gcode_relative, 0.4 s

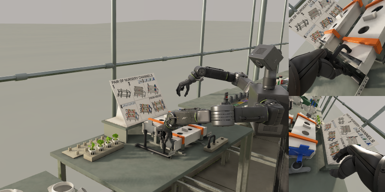R 523 -377 1056, 13 5 -99, 93 34 14, 27, tips 12 19 104, 20 59 106, 6 60 106, -8 34 56, -18 33 50. L 582 125 912, 7 -5 -100, -63 78 -8, 3, tips 13 -32 104, 21 -49 105, 5 -45 104, -9 -36 47, -18 -35 43. Base. Camera 415 1665 1545, 17 -95 -24, -98 -18 2

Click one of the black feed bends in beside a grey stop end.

T1 G91 G1 X-0.3 Y0.1 Z0.2 A0.0 B0.0 C0.0 S27.5
T2 G91 G1 X0.0 Y0.0 Z0.0 A0.0 B0.0 C0.0 S0.5
T2 M100 (thumb) -1.1 8.8 3.4
T2 M100 (index) 0.7 -4.8 1.8
T2 M100 (middle) 1.0 -3.2 1.7
T2 M100 (ring) 0.1 1.2 1.2
T2 M100 (little) -0.3 0.0 1.1
